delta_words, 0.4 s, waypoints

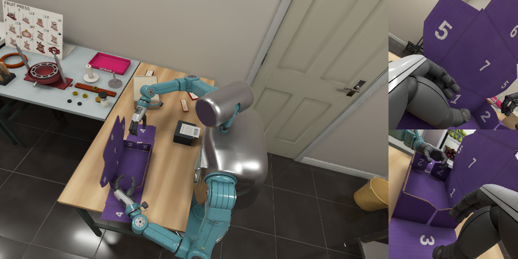R -144 980 739, 8 96 -27, -51 -20 -84, 55, tips 15 12 124, 21 82 125, 4 82 125. L -159 988 457, 6 7 100, 99 14 -7, 31, tips 16 -24 124, 21 -69 125, 4 -69 125. Base. Camera 1070, 13 77 62, 99 -16 0

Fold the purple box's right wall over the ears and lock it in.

R right 11 down 4 away 38 tipnear 8 cw 15 tipright 4 open 1t500500500i500500500m500500500 L down 12 away 1 tipaway 2 tipright 2 open 1t497502500i500500500m498500500 B500500500
